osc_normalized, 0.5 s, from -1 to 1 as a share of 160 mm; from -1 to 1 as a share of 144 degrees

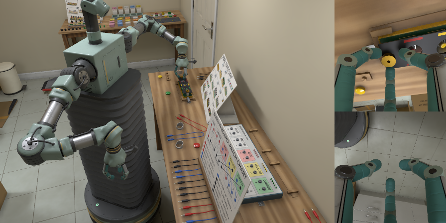R 302 -383 108, -2 -2 -100, 29 -96 2, 35, tips 0 -25 147, 22 13 147, -22 13 147. L 250 618 71, 0 0 -100, 74 -67 0, 34, tips 0 24 146, 21 -12 147, -22 -13 147. Base. Camera 838 -1031 1016, -33 74 -58, 93 37 -4

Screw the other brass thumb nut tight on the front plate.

[0.000, 0.000, 0.000, 0.000, 0.000, 0.000, 0.51, 0.000, 0.000, 0.000, 0.000, 0.000, 0.000, 0.000, 0.000, 0.000, -0.004, 0.009, -0.002, 0.000, 0.000, 0.000, 0.75, 0.000, -0.046, 0.000, -0.034, 0.022, 0.001, 0.011, 0.007, -0.001, 0.000, 0.000, 0.000]
